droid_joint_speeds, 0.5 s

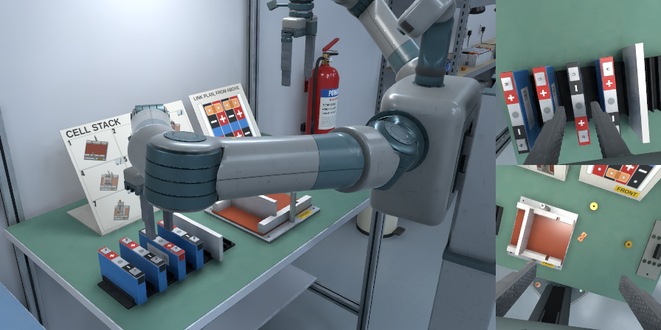R joints 129 31 -88 112 -50 97 -96, 431 -100 1228, 0 0 -100, 0 -100 0, 128. L joints 118 69 -119 116 -82 84 -145, 504 421 962, 0 0 -100, -16 -99 0, 40. Torso joints 667. Base. Camera -142 1063 1510, 49 -77 -40, -84 -54 1

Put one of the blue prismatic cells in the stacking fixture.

[0.00, 0.00, 0.00, 0.00, 0.00, 0.00, 0.00, 0.00, -0.06, 0.00, -0.01, 0.01, -0.04, -0.05, 0.01, 0.69, 0.000, 0.000, 0.000, 0.000]
